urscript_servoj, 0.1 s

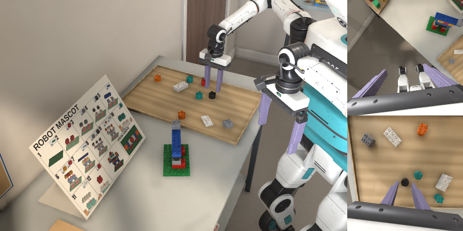R joints 77 110 -96 121 -96 72 -19, 248 -501 60, 0 0 -100, 50 -86 0, 44. L joints 109 25 -85 108 111 -97 85, 368 60 277, 0 0 -100, 0 -100 0, 128. Torso joints 352. Base. Camera 977 673 1001, -32 -71 -63, -91 42 0
servoj([1.3461, 1.9167, -1.6811, 2.1101, -1.6740, 1.2565, -0.3231]) # right
rq_move(167) # right
servoj([1.9051, 0.4386, -1.4845, 1.8834, 1.9314, -1.6880, 1.4812]) # left
rq_move(0) # left
set_torso([0.352])
set_base([0.000, 0.000, 0.0000])

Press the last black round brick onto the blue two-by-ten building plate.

servoj([1.3364, 1.9095, -1.6984, 2.1048, -1.6864, 1.2295, -0.3196]) # right
set_base([0.000, 0.000, 0.0002])
